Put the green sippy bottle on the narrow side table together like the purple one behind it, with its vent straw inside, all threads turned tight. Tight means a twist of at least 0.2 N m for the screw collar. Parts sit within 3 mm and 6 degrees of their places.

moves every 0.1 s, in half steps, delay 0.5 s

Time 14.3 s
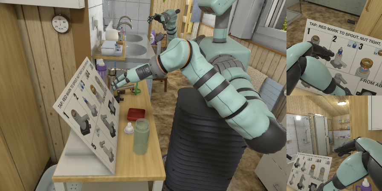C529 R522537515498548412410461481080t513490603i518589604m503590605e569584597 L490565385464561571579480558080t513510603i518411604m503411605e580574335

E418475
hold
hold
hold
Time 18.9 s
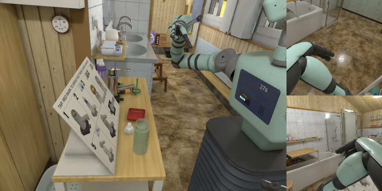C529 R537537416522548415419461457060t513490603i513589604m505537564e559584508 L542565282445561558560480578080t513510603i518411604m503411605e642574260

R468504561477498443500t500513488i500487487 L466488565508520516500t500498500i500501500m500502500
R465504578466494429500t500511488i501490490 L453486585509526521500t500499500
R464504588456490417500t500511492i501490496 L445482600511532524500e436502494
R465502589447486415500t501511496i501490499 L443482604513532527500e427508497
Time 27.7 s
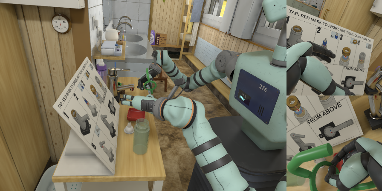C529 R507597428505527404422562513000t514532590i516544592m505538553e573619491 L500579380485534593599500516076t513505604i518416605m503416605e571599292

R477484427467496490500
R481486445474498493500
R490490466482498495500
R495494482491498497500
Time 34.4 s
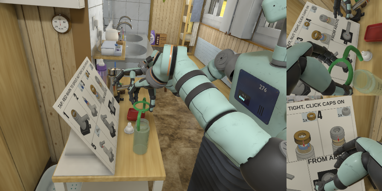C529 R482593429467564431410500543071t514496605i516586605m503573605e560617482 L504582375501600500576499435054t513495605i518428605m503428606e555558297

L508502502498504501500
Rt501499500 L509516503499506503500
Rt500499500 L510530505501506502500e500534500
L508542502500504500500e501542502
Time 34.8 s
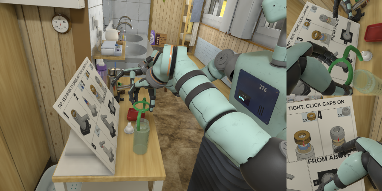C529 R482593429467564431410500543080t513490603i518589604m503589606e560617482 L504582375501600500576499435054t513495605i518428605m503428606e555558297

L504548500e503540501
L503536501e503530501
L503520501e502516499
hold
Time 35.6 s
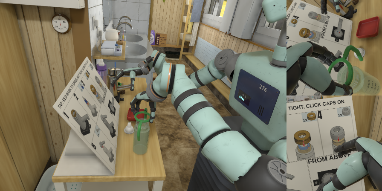C529 R482593429467564431410500543080t513489603i518589604m503589606e561617482 L506595376500600499572499431054t513495605i518428605m503428606e555568297

L503500498501502509500
L506502498501500513500
L508506497503500519500
L508506497504500521500
L506506498504500517500
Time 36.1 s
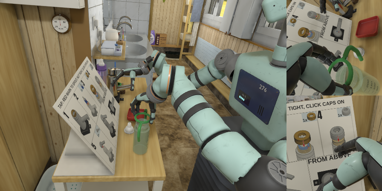C529 R482593429467564431410500543080t513489603i518589604m503589606e560617482 L506595376499600499572500431054t513495605i518428605m503428606e555568296

L504506500501500513500
L503504501
L502504499500500500500
L499504498498500494500
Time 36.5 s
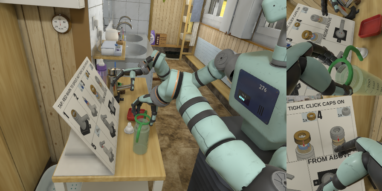C529 R482593429467564431410500543080t513489603i518589604m503589606e560617482 L506597376486599501571511431054t513495605i518428605m503428606e558572293

L497502499499500491500
L498502501497500485500
L498502501497500481500
L500502500498500482500
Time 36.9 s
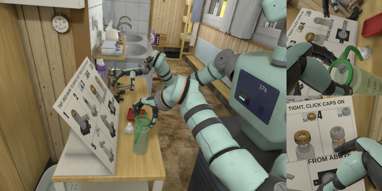C529 R482593429467564431410500543080t513489603i518589604m503589606e560617482 L506598376481598502570515431054t513495605i518428605m503428606e559575293

L502504499497500485500
L502506499499500491500
L502508499
L503508498
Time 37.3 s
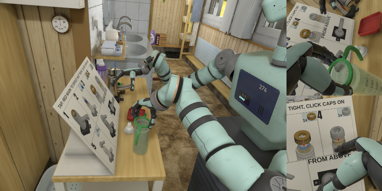C529 R482593429467564431410500543080t513489603i518589604m503589606e560617482 L506600376492600500572506431054t513495605i518428605m503428606e557573295

L503508498
L503508501
L503508501
L502506499
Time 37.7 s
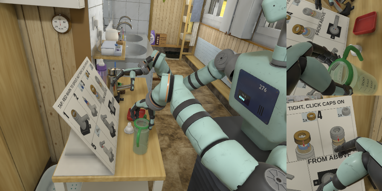C529 R482593429467564431410500543080t513489603i518589604m503589606e560617482 L506602376499600499572500431054t513495605i518428605m503428606e556572296

L502502499
L502500499
hold
hold
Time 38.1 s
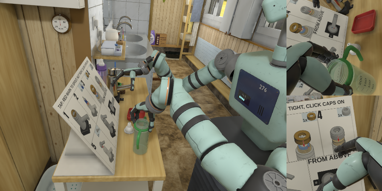C529 R482593429467564431410500543080t513489603i518589604m503589606e560617482 L506604376499600499572500431054t513495605i518428605m503428606e557574296

R497486507t500504501i500494501m500496500 L502500499500502500500t500495500i499503500m500502499
R490472518498504501500t500509501i500488501m500491500 Lt500499500i500501500m500501500
R485456536498508504500t500511501i500486501m500489500 Lt500501500i500499500m500499500
R481444555498512504500t500513501i500489500m500489500 Lt500501500i500498500m500498500
R478436576496518505500t500512500i500489500m500489500 Lt500502500i500498500m500497500
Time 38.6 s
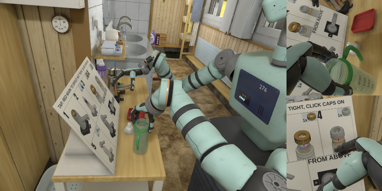C529 R482593429467564431410500543080t513489603i518589604m503589606e560617482 L506605376499600499572500431054t513495605i518428605m503428606e557574296

R478436591496522505500t500512500i500489500m500488500 L504496500t500503500i500497500m500497500
R481450603496526505500t500511500i500489500m500488500e499478524 L504490500t500505500i500494500m500494500
R486466611497530507500t500510500i500495500m500489500e510490522 L502482499t500504500
R492484617497534507500t500503500i500496500m500494500 L502466496504496500500t499502500
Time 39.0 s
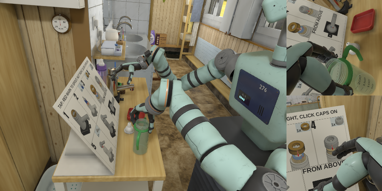C529 R478584437462563432412499548064t513500605i518574606m503578606e557612485 L506605376499600499571500430057t513497604i518427605m503427605e557574296

R497498616499536506500t500503500m500496500 L501446490511492498500t499497500i500502500m500502500
R500512617499538506500t500500499i500497500m500499500 L495428477521486496500t500495500m500502500
R501524616499540506500t500505499i500496499m500497499 L488420460533478493500t500498500i500501500
R502534610500542504500t500501500i500499500m500499500 L480426436544470491500t500497500i500501500m500501500
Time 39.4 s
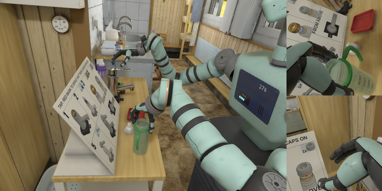C529 R473573460447559439423498564037t513514605i518562606m503564606e557607491 L506604376499600499571500430066t513501604i518422605m503421605e556573296

R505542607500546504500t500502500i500501500 L472436420552466488500t499500500
R505550604499550506500m500501500 L471450414552468488500
R504558602499552506500 L471464419546470490500t500501500
R502566599499556503500 L476474434534476494500
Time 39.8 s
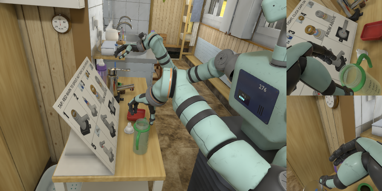C529 R471576487430555455444497583031t513516604i518559605m503561605e564609496 L504589372501599516579509439062t513498604i518423605m503422605e559568290

R500570593499560503500e493518471 L484482453526482495500
R496570579499564503500e477510465 L493488474515490497500
R493568566499564503500e461502458 L499492487509494499500
R493556548499556503500e454496458 L500496493
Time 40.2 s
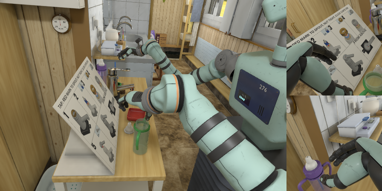C529 R471587512416552482477497597029t513518604i518560605m503560605e570614495 L498578356501586551592519466062t512498604i518423605m503423605e570571279

R492542532498546501500e453488464
R495526518498534501500
R498514508500520500500
R501506502500510500500
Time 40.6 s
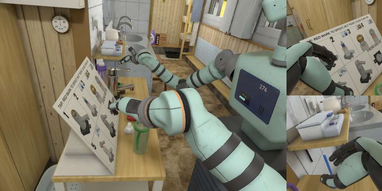C529 R470602532416550520523499597029t513518604i518560605m503561605e566617488 L495575349497578562595521477062t513498605i518423605m503423605e574573276

hold
hold
R502496499
R500498500
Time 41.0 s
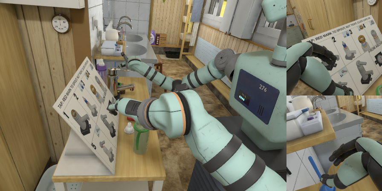C529 R468609538423550540547500588029t513518604i518560605m503561605e558615482 L495575349497578562595521478062t513498605i518423605m503423605e574573275

R495502503
R487508509502500499500t500502500i500497500m500497500
R476516515t500504500i500495500m500495500
R470522520i500495500
R473520517t500504500m500497500
